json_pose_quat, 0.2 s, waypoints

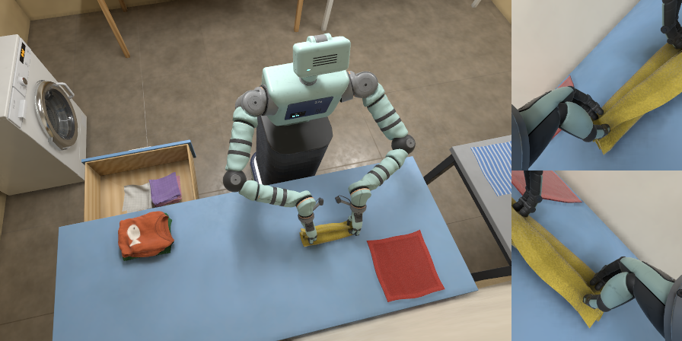R 552 -80 825, 0 7 -100, 100 0 0, 18, tips 13 24 104, 18 55 105, 4 56 105. L 561 99 826, 0 -7 -100, -100 1 0, 18, tips 13 -24 104, 18 -55 105, 3 -55 105. Base. Camera 808 -386 2147, -42 10 -90, 22 98 0
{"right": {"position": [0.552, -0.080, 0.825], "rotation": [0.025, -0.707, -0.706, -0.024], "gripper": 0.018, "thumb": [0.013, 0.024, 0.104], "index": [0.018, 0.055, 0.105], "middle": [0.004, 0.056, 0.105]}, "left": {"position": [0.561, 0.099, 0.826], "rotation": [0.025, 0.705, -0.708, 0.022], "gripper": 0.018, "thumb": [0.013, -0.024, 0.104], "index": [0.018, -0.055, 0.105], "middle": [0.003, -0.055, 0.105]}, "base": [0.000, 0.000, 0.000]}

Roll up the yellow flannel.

{"right": {"position": [0.552, -0.080, 0.824], "gripper": 0.003, "thumb": [0.014, 0.037, 0.100], "index": [0.018, 0.046, 0.103], "middle": [0.004, 0.051, 0.103]}, "left": {"position": [0.560, 0.099, 0.826], "rotation": [0.025, 0.705, -0.708, 0.023], "gripper": 0.000, "thumb": [0.015, -0.040, 0.099], "index": [0.017, -0.045, 0.102], "middle": [0.003, -0.050, 0.103]}}
